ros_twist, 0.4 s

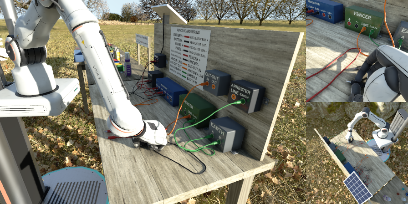R 534 -155 -3, -18 38 -91, 90 43 0, 0, tips 26 51 154, 26 78 156, 9 61 93, -14 58 83, -30 58 76. Base. Camera 520 -806 495, 6 91 -42, 100 -7 0

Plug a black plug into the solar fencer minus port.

twist: {linear: {x: 0.001, y: 0.000, z: 0.028}, angular: {x: 0.00, y: -0.01, z: -0.01}}
gripper: {position: 0.000}
thumb: {thumb_x: 0.005, thumb_y: 0.045, thumb_z: -0.026}
index: {index_x: 0.008, index_y: -0.039, index_z: -0.028}
middle: {middle_x: 0.000, middle_y: 0.005, middle_z: -0.004}
ring: {ring_x: -0.002, ring_y: 0.006, ring_z: -0.004}
little: {little_x: -0.002, little_y: 0.004, little_z: -0.007}
cmd_vel: {linear: {x: 0.000, y: 0.000}, angular: {z: 0.000}}
